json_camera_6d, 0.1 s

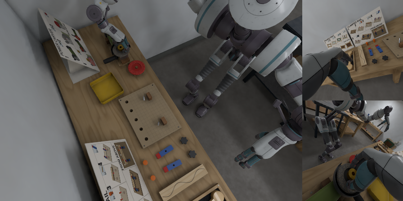R -199 -351 1115, 1 39 92, 84 50 -22, 49, tips 22 23 153, 34 92 154, 9 92 155. L 418 205 729, -1 39 92, 72 -63 28, 119, tips 21 14 152, 30 -130 154, 6 -130 154. Base. Camera 1868, 1 -39 -92
{"right": {"position": [-0.199, -0.351, 1.115], "rotation": [0.546, -0.773, 0.323, 0.838, 0.500, -0.219], "gripper": 0.049, "thumb": [0.022, 0.023, 0.153], "index": [0.034, 0.092, 0.154], "middle": [0.009, 0.092, 0.155]}, "left": {"position": [0.418, 0.205, 0.729], "rotation": [-0.692, -0.668, 0.272, 0.722, -0.634, 0.279], "gripper": 0.119, "thumb": [0.021, 0.014, 0.152], "index": [0.030, -0.130, 0.154], "middle": [0.006, -0.130, 0.154]}, "base": [0.000, 0.000, 0.000]}

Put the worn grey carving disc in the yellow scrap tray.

{"right": {"position": [-0.199, -0.350, 1.113], "rotation": [0.892, -0.412, 0.187, 0.453, 0.815, -0.362], "gripper": 0.040, "thumb": [0.022, 0.028, 0.153], "index": [0.034, 0.088, 0.154], "middle": [0.009, 0.087, 0.155]}, "left": {"position": [0.419, 0.205, 0.729], "rotation": [-0.692, -0.668, 0.274, 0.721, -0.634, 0.279], "gripper": 0.119, "thumb": [0.021, 0.014, 0.152], "index": [0.030, -0.130, 0.154], "middle": [0.006, -0.130, 0.154]}, "base": [0.000, 0.000, 0.000]}
